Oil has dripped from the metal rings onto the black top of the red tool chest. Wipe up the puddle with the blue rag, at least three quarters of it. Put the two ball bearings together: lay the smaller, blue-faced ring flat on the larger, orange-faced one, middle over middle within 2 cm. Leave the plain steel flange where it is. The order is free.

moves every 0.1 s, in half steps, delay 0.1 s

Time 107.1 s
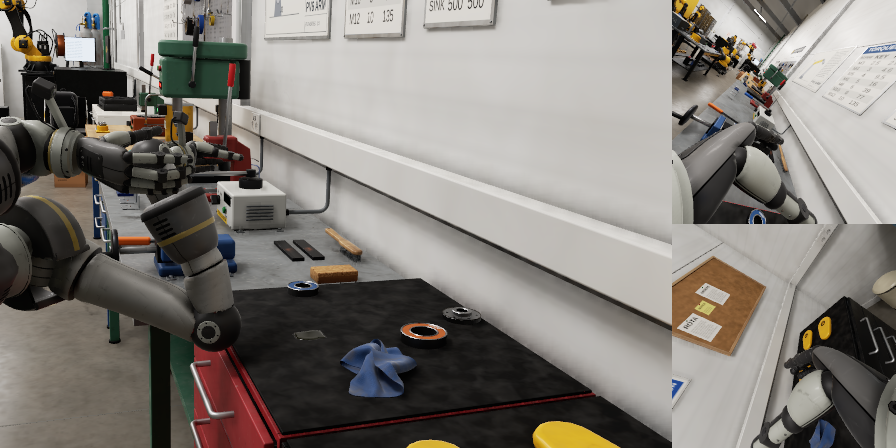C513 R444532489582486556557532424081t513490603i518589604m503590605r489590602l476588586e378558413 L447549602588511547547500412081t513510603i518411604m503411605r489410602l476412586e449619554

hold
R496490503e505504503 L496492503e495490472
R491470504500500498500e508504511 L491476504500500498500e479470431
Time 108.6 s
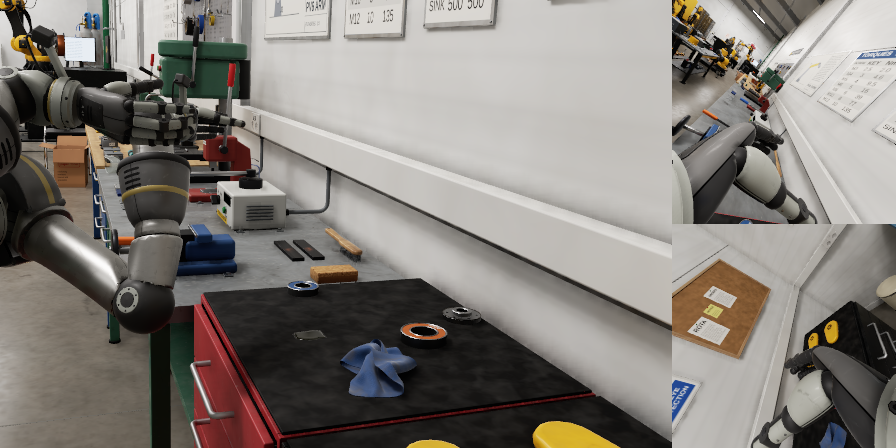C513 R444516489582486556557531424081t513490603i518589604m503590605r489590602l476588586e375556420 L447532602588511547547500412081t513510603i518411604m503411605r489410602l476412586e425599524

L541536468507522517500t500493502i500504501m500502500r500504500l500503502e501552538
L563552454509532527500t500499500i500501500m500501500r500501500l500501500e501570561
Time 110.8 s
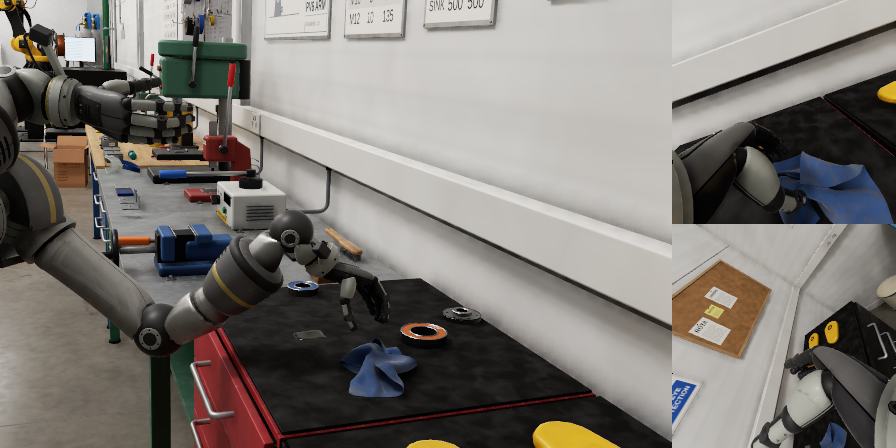C513 R444516489582486556557531424081t513490603i518589604m503590605r489590602l476588586e375556420 L516610544527592470414509450048t513491604i518431606m503430605r490429602l477428591e424623556

L500500500
L502502498
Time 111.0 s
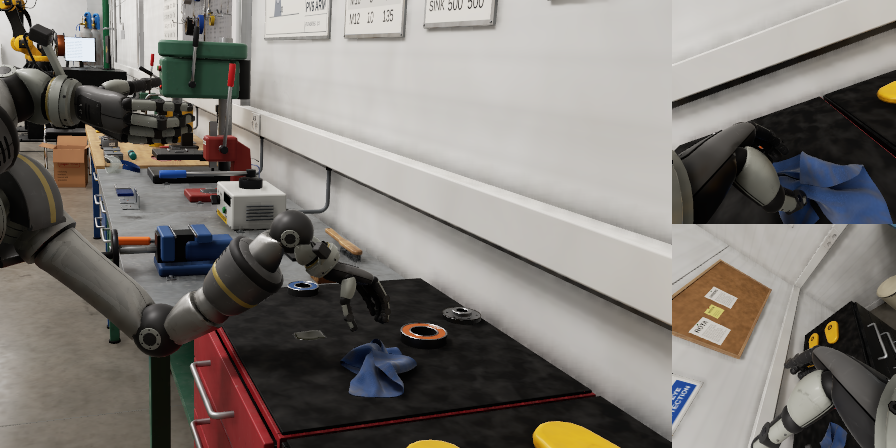C513 R444516489582486556557531424081t513490603i518589604m503590605r489590602l476588586e375556420 L516610544527592471414509450048t513491604i518431606m503430605r490429602l477428591e424623557

L512518488e501500516
L520536476e501502518
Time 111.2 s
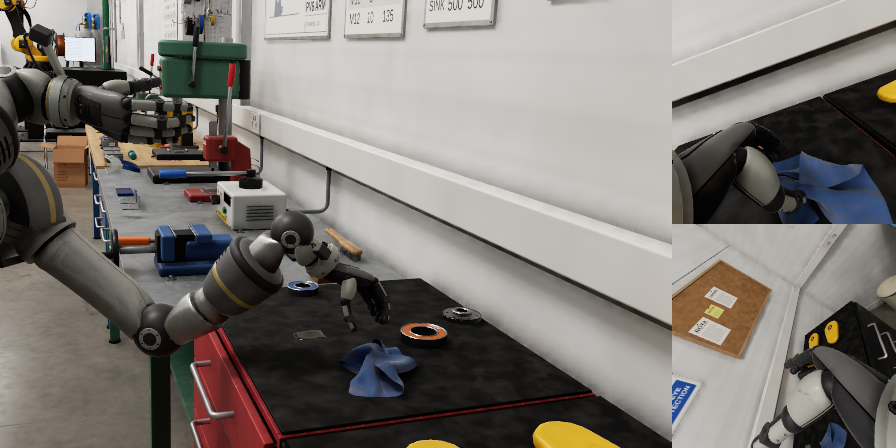C513 R444516489582486556557531424081t513490603i518589604m503590605r489590602l476588586e375556420 L517611543527592471414510450048t513491604i518431606m503430605r490429602l477428591e424623558

L522554476
L518560476t500498500i500502500m500502500r500502500l500503500
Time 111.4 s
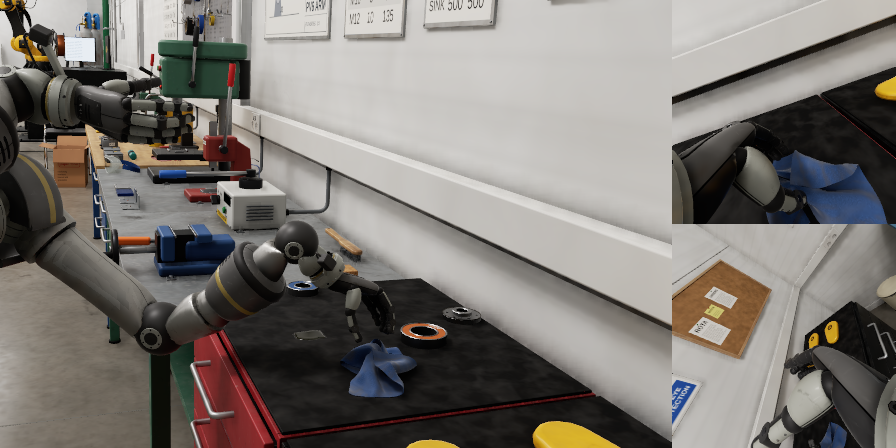C513 R444516489582486556557531424081t513490603i518589604m503590605r489590602l476588586e375556420 L519617541527592471414509450048t513491604i518431606m503430605r490429602l477428591e424624558

L512552486i500501500m500501500r500504500l500504500
L503538495t501487499i500506499m500503499r500507500l500506500
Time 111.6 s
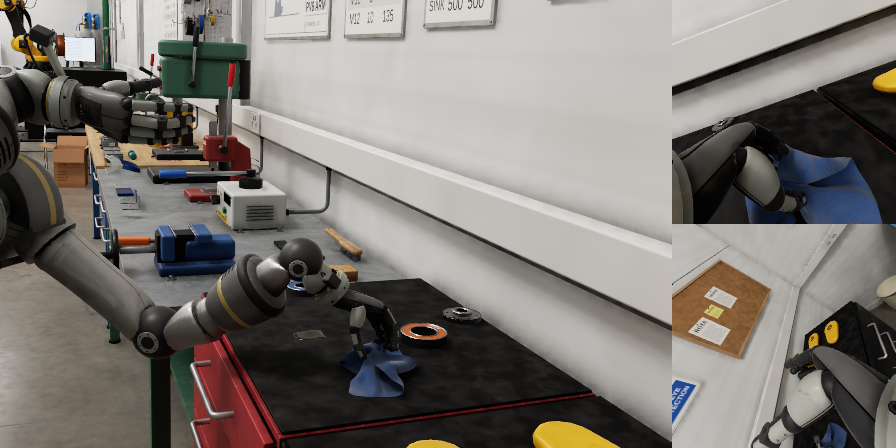C513 R444516489582486556557532424081t513490603i518589604m503590605r489590602l476588586e375556420 L521623539527592471414509450046t513490604i518432606m504432605r490431602l477431591e422625558

L500522500t500499500i500501500m500501500r500501500l500501500
Lt500496500i500503500m500502500r500502500l500501500
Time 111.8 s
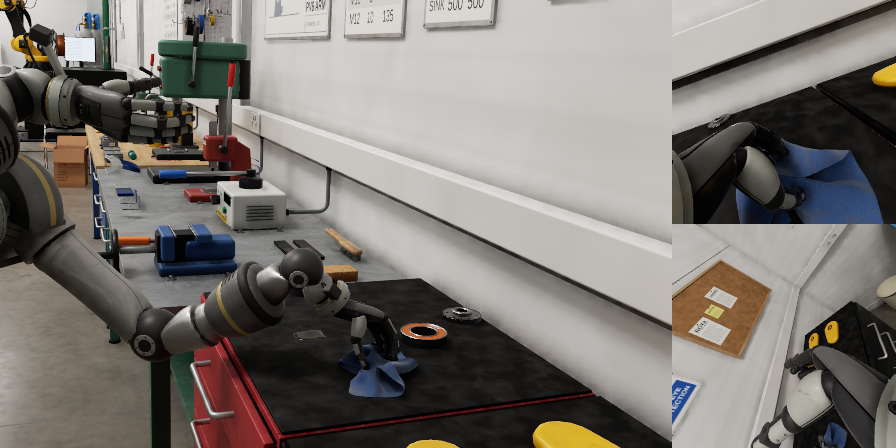C513 R444516489582486556557531424081t513490603i518589604m503590605r489590602l476588586e375556420 L521626539527592471414509450037t513484604i518435605m504433605r490435602l477434591e421627558

Lt500487498i500508499m500505500r500504500l500504500
Lt501480496i500511498m500507499r500506500l500505500
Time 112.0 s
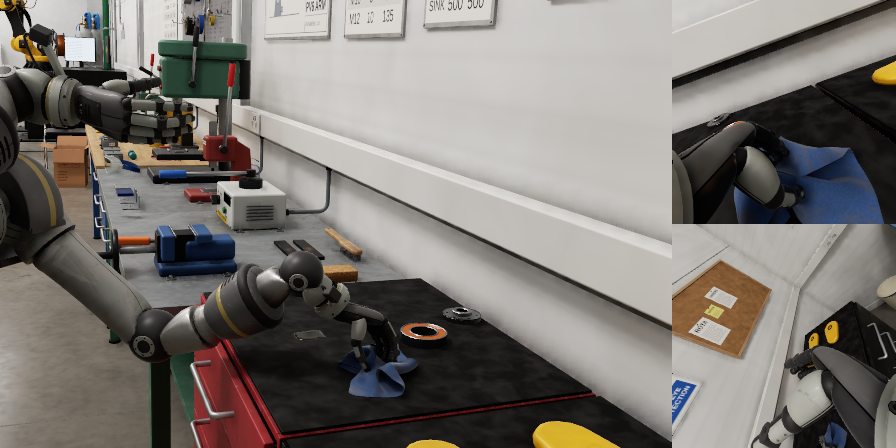C513 R444516489582486556557531424081t513490603i518589604m503590605r489590602l476588586e375556420 L521626539527592471414509450038t513485604i518435605m504433605r490434602l477433592e421627558

Lt501487497i500508499r500506500l500506500
Lt500496499i500504500m500505500r500506500l500506500
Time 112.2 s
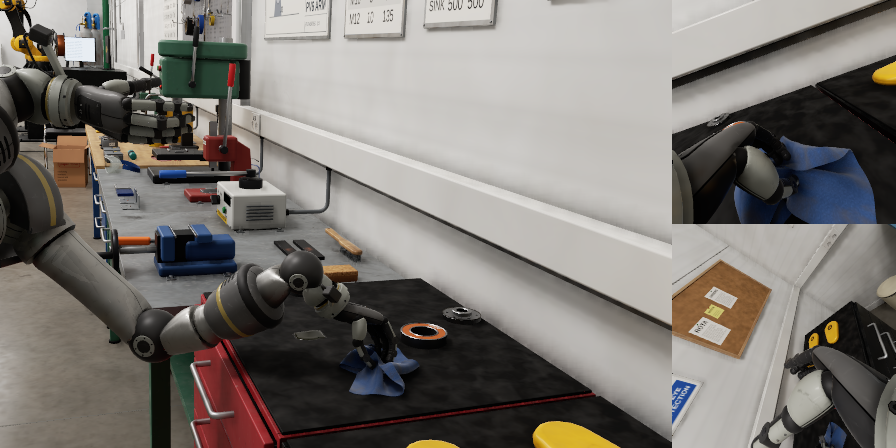C513 R444516489582486556557531424081t513490603i518589604m503590605r489590602l476588586e375556420 L521626539527592471414509450015t514469601i518444604m504439604r490439602l477438592e421627558

L500500500t499503502i500501501r500506500l500506500
Lt499505502i500499500r500505500
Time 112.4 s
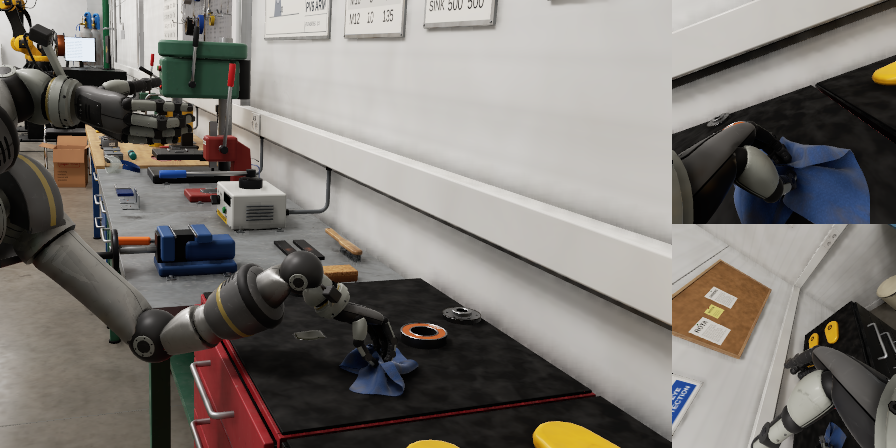C513 R444516489582486556557531424081t513490603i518589604m503590605r489590602l476588586e375556420 L521626539527592471414509450015t513470602i518445604m504441605r490443602l477442592e421627558

Li500500501m500502500r500504500l500504500
Lr500503500
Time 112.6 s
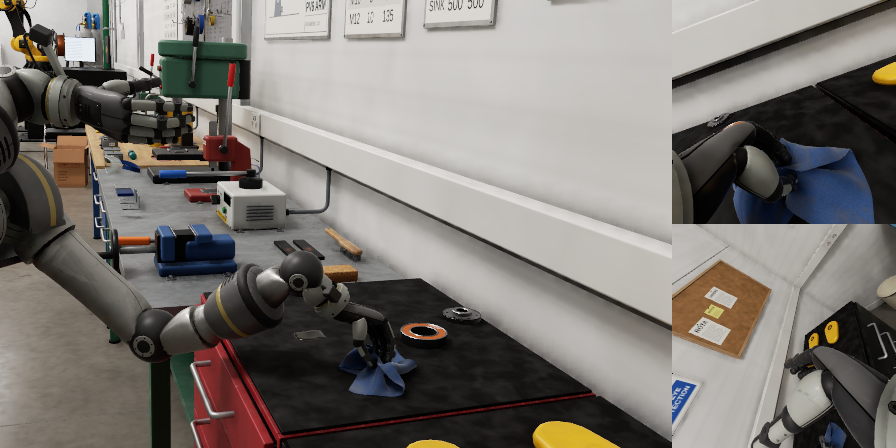C513 R444516489582486556557531424081t513490603i518589604m503590605r489590602l476588586e375556420 L521626539527592471414510450017t513473603i518444605m504442605r490446602l477444592e421627558

Lt500496499i500503500m500502500
Lt502481493i500511496m500506498r500502500l500502500
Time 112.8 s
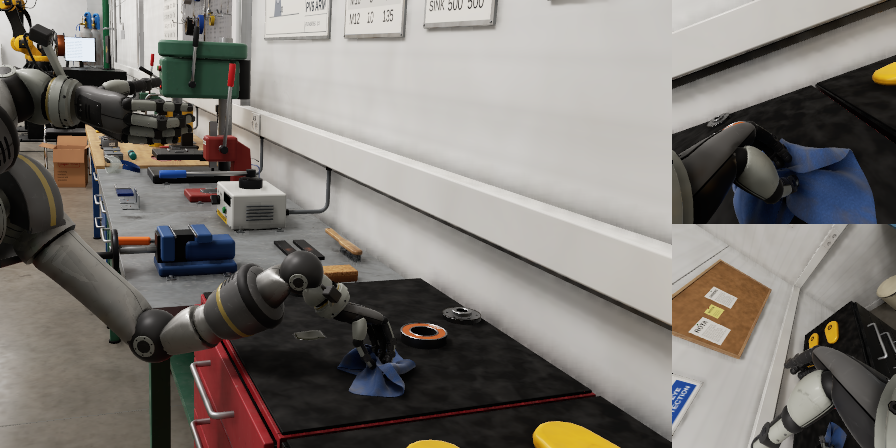C513 R444516489582486556557531424081t513490603i518589604m503590605r489590602l476588586e375556420 L521626539527592471414510450016t513473603i518445605m504443605r490447602l477446592e421627558

Lt504468484i499519493m500510497
Lt505469481i499519492m500511496r500502500l500502500
